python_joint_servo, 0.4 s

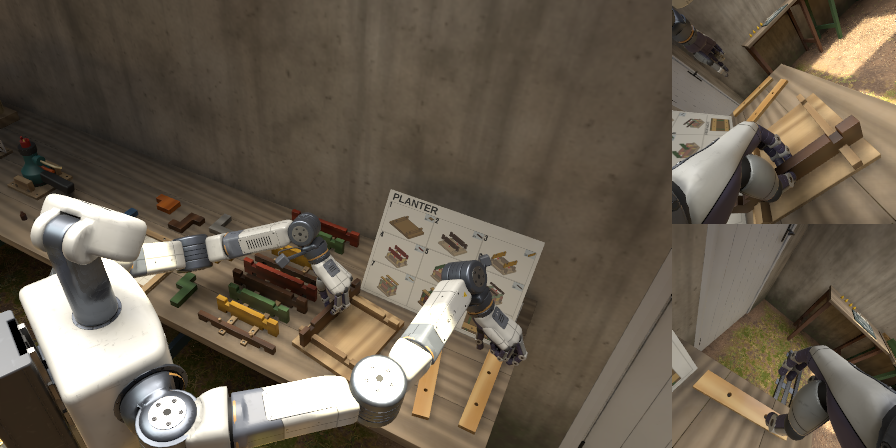R joints 89 27 -82 46 47 -90 84, 747 -363 996, 0 0 -100, 41 -91 0, 54, tips 15 12 124, 24 81 125, 6 81 125, -10 40 66, -22 39 59. L joints 54 19 -45 86 71 -80 -30, 573 15 913, -1 -2 -100, -22 97 -2, 8, tips 15 -35 124, 23 -58 125, 6 -58 125, -11 -43 56, -22 -42 51. Torso joints 673. Base. Camera -14 -735 1994, 47 60 -64, 80 -60 2
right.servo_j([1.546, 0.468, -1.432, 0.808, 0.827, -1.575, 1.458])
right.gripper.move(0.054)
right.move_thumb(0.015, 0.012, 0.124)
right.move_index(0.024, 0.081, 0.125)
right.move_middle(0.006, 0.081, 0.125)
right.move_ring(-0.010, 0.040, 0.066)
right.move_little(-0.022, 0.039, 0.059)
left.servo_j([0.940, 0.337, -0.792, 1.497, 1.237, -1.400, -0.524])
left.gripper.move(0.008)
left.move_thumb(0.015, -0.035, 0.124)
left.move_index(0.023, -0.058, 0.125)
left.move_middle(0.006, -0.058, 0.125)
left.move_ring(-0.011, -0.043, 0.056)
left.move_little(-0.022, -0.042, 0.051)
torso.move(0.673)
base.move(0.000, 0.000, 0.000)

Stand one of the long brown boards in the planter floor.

right.servo_j([1.546, 0.466, -1.432, 0.804, 0.828, -1.573, 1.456])
right.move_little(-0.021, 0.040, 0.059)
left.servo_j([0.923, 0.335, -0.798, 1.488, 1.227, -1.381, -0.539])
left.gripper.move(0.000)
left.move_thumb(0.016, -0.057, 0.116)
left.move_index(0.021, -0.047, 0.120)
left.move_middle(0.005, -0.047, 0.119)
left.move_ring(-0.011, -0.043, 0.055)
left.move_little(-0.021, -0.042, 0.051)
